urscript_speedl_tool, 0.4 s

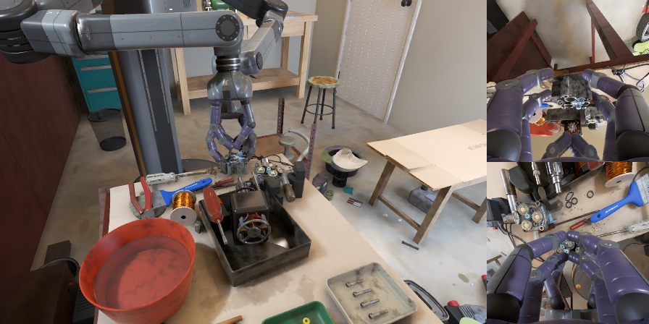R -32 357 653, 4 98 -19, -100 4 0, 0, tips 22 -9 175, 22 7 176, -22 8 176, -22 -8 175. L -42 443 719, 3 88 -47, 100 0 6, 50, tips 22 35 176, 22 -34 176, -22 -39 177, -22 45 177. Camera 470, -1 54 84, 100 2 0

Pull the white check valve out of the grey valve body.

speedl(in_tool([0.000, 0.000, 0.000, 0.00, 0.00, 0.00]), a=5) # right
rq_move(69) # right
set_thumb([0.000, -0.168, 0.015]) # right
set_index([0.000, 0.171, 0.016]) # right
set_middle([0.000, 0.193, 0.014]) # right
set_ring([0.000, -0.172, 0.017]) # right
speedl(in_tool([0.000, 0.000, 0.000, 0.00, 0.00, 0.00]), a=5) # left
rq_move(171) # left
set_thumb([0.000, 0.000, 0.000]) # left
set_index([0.000, 0.000, 0.000]) # left
set_middle([0.000, 0.000, 0.000]) # left
set_ring([0.000, 0.000, 0.000]) # left
